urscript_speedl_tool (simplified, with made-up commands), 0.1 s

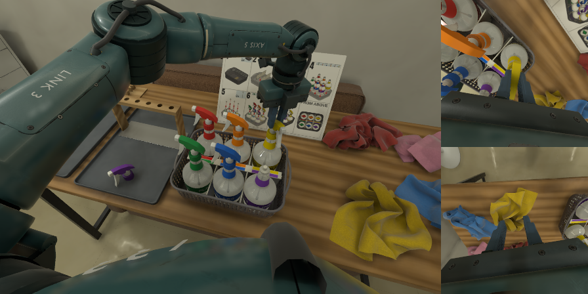R 396 323 128, 1 99 16, -100 0 7, 34. L 147 372 425, 0 100 0, 97 0 25, 14. Base. Head 15 48. Camera 1378, 0 74 67, 100 0 0

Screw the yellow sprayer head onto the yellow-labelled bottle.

right: speedl(in_tool([0.000, 0.000, 0.000, 0.00, 0.00, 0.00]), a=5)
right: rq_move(175)
left: speedl(in_tool([-0.003, -0.008, 0.000, 0.00, -0.01, -1.96]), a=5)
left: rq_move(254)
set_base([0.000, 0.000, 0.00])
set_head([0.00, 0.00])
